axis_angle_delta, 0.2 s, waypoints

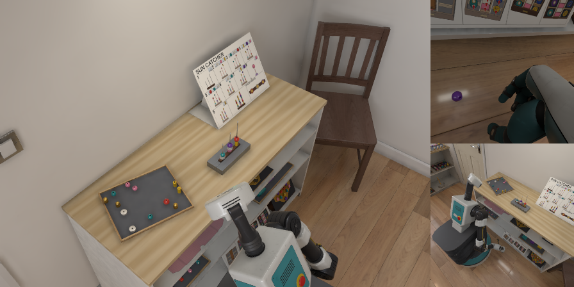R 197 -373 132, -10 30 -95, 66 -70 -29, 20, tips 15 22 124, 15 71 126, 7 43 74, -9 40 66, -21 39 60. Base. Camera -83 588 2063, 39 -58 -72, -83 -56 0

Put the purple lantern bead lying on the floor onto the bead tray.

position: 0.5 0.9 -0.6; rotation: 0.70 -0.49 0.51 4.3; gripper: 2.0; thumb: 0.0 0.0 0.0; index: 0.0 -0.1 0.0; middle: 0.0 0.0 0.0; ring: 0.0 0.0 0.0; little: 0.0 0.0 0.0
base: 0.0 0.0 0.0
